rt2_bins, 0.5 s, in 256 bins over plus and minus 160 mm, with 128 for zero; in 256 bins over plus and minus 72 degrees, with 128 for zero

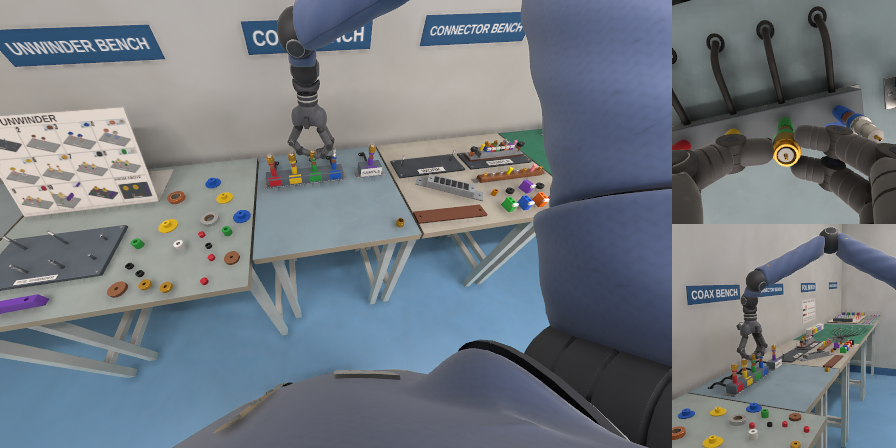R 837 -62 106, -1 0 -100, -29 -96 0, 15, tips 0 -20 158, 15 18 160, -15 17 160. Base. Camera 133 -17 561, 63 -12 -77, -18 -98 0

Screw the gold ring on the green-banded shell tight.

0 129 127 128 128 127 29 255 128 128 128 128 128 128 128 128 128 128 128 128
